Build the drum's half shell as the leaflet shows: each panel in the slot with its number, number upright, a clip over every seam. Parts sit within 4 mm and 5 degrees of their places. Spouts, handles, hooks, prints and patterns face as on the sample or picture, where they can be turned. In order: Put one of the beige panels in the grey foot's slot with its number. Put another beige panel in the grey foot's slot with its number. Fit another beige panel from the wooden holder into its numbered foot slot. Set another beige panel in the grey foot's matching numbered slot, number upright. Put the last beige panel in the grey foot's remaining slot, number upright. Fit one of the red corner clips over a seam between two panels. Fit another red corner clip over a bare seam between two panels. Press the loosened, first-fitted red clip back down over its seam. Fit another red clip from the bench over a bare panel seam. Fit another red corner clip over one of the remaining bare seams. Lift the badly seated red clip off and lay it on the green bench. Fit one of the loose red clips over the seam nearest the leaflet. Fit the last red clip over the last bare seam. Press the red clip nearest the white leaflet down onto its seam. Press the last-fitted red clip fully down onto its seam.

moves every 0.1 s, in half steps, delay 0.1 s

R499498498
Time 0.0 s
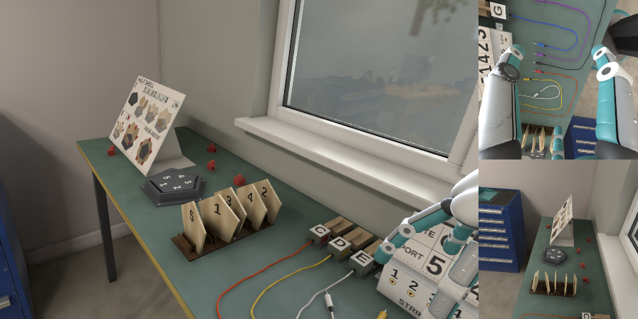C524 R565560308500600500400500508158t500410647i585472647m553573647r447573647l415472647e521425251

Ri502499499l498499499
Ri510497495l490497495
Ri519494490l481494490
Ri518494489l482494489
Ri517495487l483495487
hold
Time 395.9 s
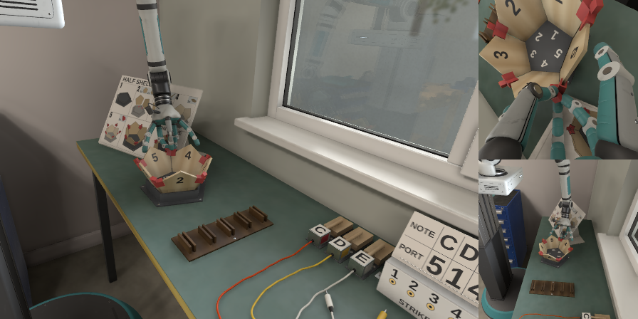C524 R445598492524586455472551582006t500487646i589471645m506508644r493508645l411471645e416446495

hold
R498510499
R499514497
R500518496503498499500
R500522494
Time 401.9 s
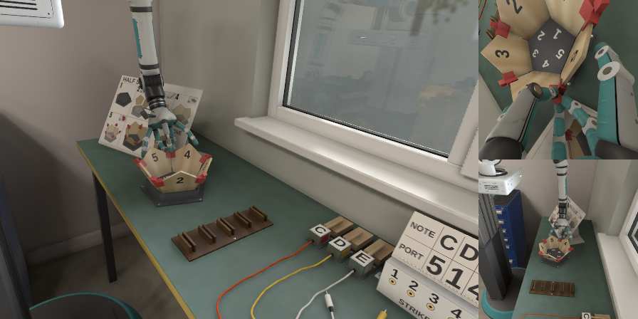C524 R444600490533584457473552581005t500488646i589471645m504509644r496509645l411471645e414448497

hold
R500518483500502504500
R501510487502504507500
R504502491503506510500
R503498493503506510500
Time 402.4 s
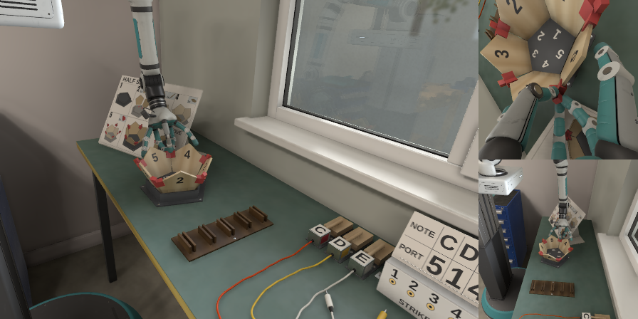C524 R444599490532584457472552581005t500488646i589471645m505509644r497509645l411471645e414447496

R502498494
hold
R500500496501500503500
hold
hold
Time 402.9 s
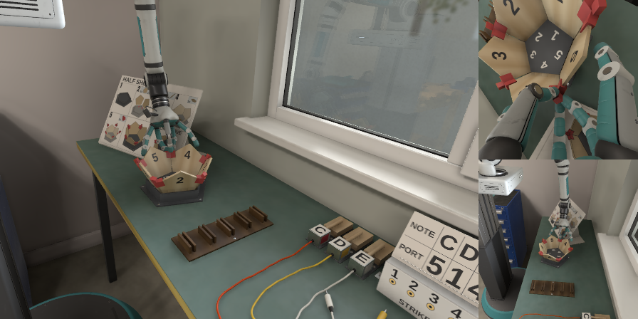C524 R444599490527586457472550582005t500489646i589471645m505510644r497510645l411471645e416446495

Rt500519487m492487490r507485489
Rt500507496m497495497r503495497
Rt500499500m501500500r500501500
hold
Rm500500499r500500499
Rt500500499m500500499r499500499
Rt500497500i502499499m503502500r497502500l498499499
Rt500492500i509497495m507506501r492506501l491497496
Rt500491500i513496492m509507501r490507501l487496493
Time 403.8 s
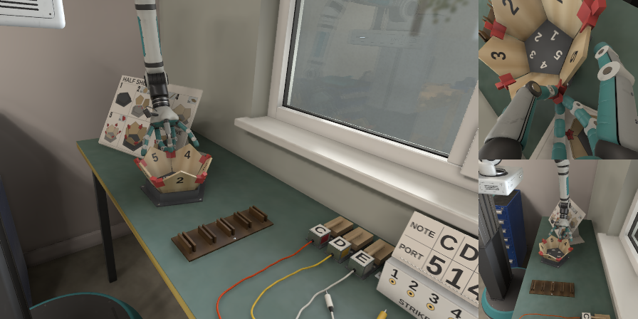C524 R444599490526586457471549582013t500485646i590471645m507513645r494513645l410471644e416446495

Ri513496492m506505502r493504501l487496492
Rt500498501i512496492m502502502r497502501l488496491
Ri509497493m500500501l489496492
Ri508497493l492497494
Rt500501500i506498495
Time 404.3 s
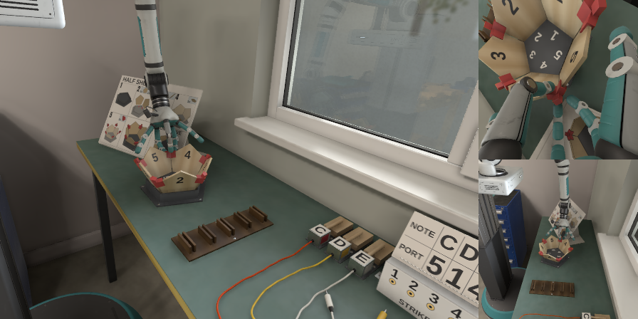C524 R444599490526586457471549582029t500477647i607465634m514518647r486518647l391464632e416446495

Rm499500500r501500500l498500498
R500494500l499500499
R496474509500502500500
R493452512502506501500l497499497
R496446477509518504500
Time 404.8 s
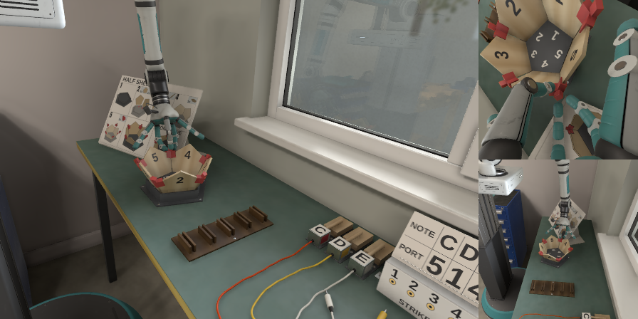C524 R444595492526587457472549583028t500478647i613464629m513518647r487518647l389464631e415444495

R498448433517530506500
R500450404523542507500
R502450394525550507500
R501452396524552505500
R498456403522552504500
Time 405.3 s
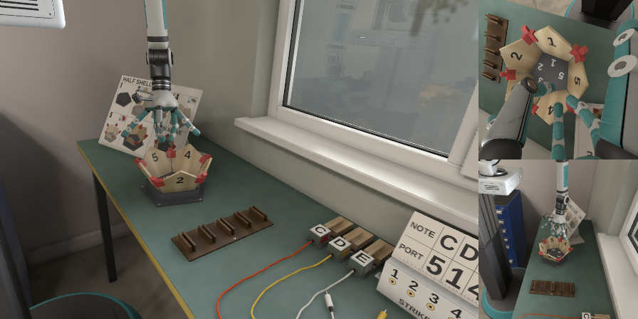C524 R443582471507595469503531595028t500478647i612464629m513518647r487518647l389464631e426424481

R496462419520548503500
R498468433517540500500
R498476448513532499500
R500484461509524499500
R500492478504514500500
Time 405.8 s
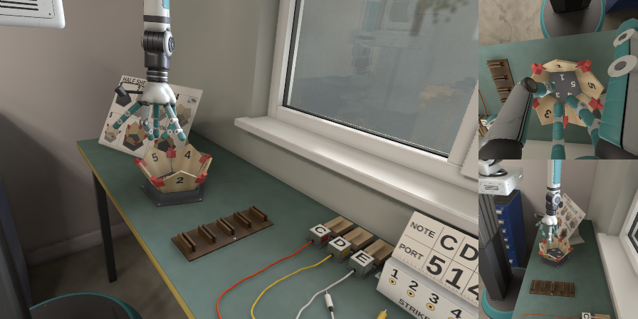C524 R443573453497599484539515591028t500478647i612464629m513518647r487518647l389464631e436410459

hold
hold
hold
hold
R494502500496488500500
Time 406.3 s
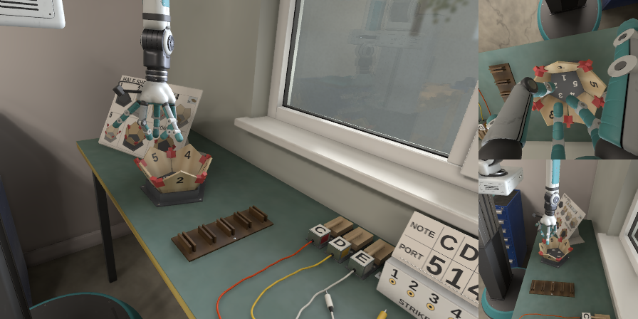C524 R443572452497599486543514589028t500478647i612464629m513518647r487518647l389464631e437409456

R489506502490476503500
R485510505486466503500
R482512508484456502500
R476514508482448502500
R473516509479440498500
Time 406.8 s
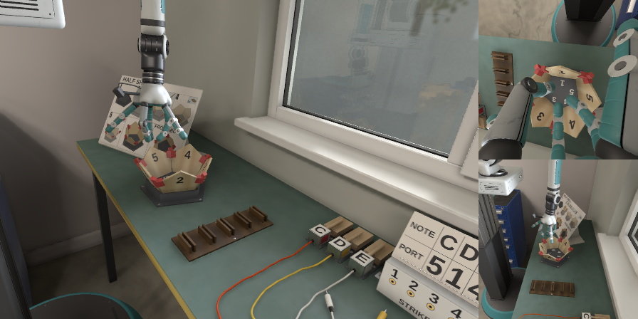C524 R439575453501597474513526596028t500478647i612464629m513518647r487518647l389464631e434412464

R473518509477436498500
R471518508478434496500
R471518508480434497500
R472518506482434497500
R473518505482432495500
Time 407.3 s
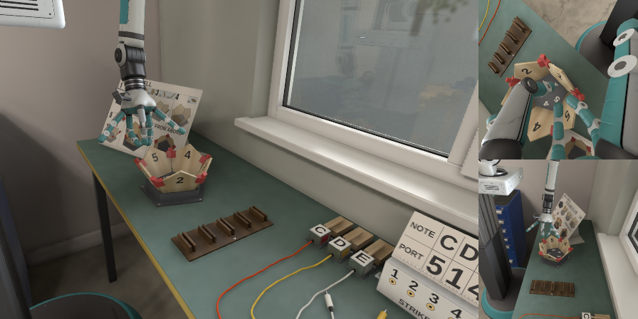C524 R432580456524589462458545579028t500478647i612464629m513518647r487518647l389464631e422421483

R471518504485432494500
R470518506487432495500
R469520508490432498500
R470520506494434500500
R473518505497440501500
